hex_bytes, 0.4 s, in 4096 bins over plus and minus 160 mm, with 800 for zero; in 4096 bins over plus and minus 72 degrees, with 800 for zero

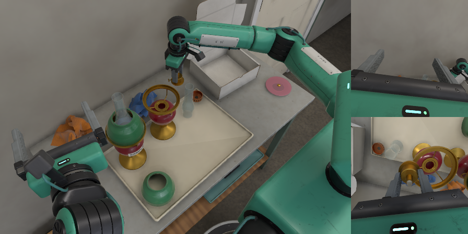R 12 791 757, 0 100 -1, -40 0 -92, 37. L -213 410 278, -48 7 87, 88 -2 48, 110. Base. Camera 1101, 0 82 58, 100 -1 0

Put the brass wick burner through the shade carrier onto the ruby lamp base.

655B0A9FD800800800B5B7FC7F17FD800800800000800800800
